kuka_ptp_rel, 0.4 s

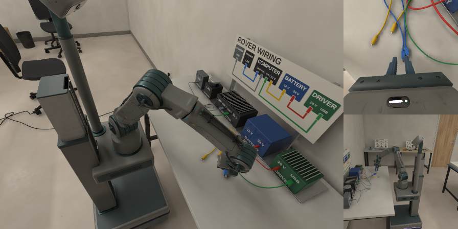R joints 71 32 24 96 10 61 -110, 426 -356 868, 22 30 -93, 82 -57 1, 20. Torso joints 384. Base. Camera 21 -631 1540, 31 67 -67, 92 -38 4

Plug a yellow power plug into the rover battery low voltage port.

PTP_REL {A1 0.14, A2 2.68, A3 -0.62, A4 -3.05, A5 -1.23, A6 1.77, A7 -1.30}
